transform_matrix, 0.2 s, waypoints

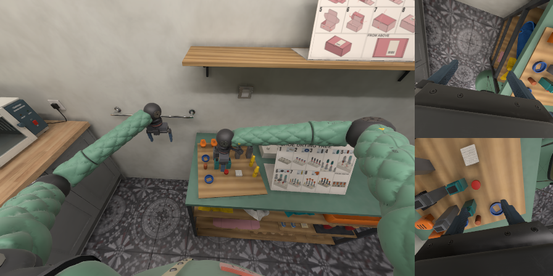R 640 -49 952, 0 -1 -100, -100 -2 0, 73. L 760 331 1005, 0 0 -100, 6 -100 0, 110. Base. Camera 148 7 1637, 71 4 -70, 6 -100 0
right matrix: 0.017 -1.000 -0.003 0.640 -1.000 -0.017 -0.006 -0.049 0.006 0.003 -1.000 0.952; gripper: 0.073
left matrix: 0.998 0.060 -0.003 0.760 0.060 -0.998 -0.002 0.331 -0.003 0.002 -1.000 1.005; gripper: 0.110
base: 0.000 0.000 0.000

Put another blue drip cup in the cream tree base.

right matrix: 0.082 -0.997 -0.009 0.617 -0.997 -0.082 0.000 -0.005 0.000 0.009 -1.000 0.929
left matrix: 0.998 0.056 -0.002 0.760 0.056 -0.998 -0.003 0.330 -0.003 0.002 -1.000 1.006
